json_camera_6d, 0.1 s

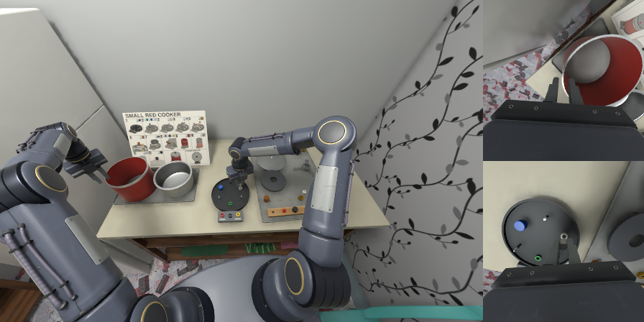R -7 105 770, 0 68 74, 91 -31 28, 14. L -574 72 666, 0 68 73, 67 -54 51, 18. Base. Head -14 47. Camera 1505, 0 -68 -74
{"right": {"position": [-0.007, 0.105, 0.770], "rotation": [-0.417, -0.669, 0.616, 0.909, -0.307, 0.282], "gripper": 0.014}, "left": {"position": [-0.574, 0.072, 0.666], "rotation": [-0.743, -0.488, 0.457, 0.669, -0.545, 0.506], "gripper": 0.018}, "base": [0.000, 0.000, 0.000], "head": [-0.251, 0.825]}

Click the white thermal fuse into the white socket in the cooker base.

{"right": {"position": [-0.006, 0.113, 0.780], "rotation": [-0.417, -0.668, 0.616, 0.909, -0.307, 0.282], "gripper": 0.000}, "left": {"position": [-0.574, 0.072, 0.666], "rotation": [-0.743, -0.488, 0.457, 0.669, -0.544, 0.506], "gripper": 0.018}, "base": [0.000, 0.000, 0.000], "head": [-0.251, 0.825]}
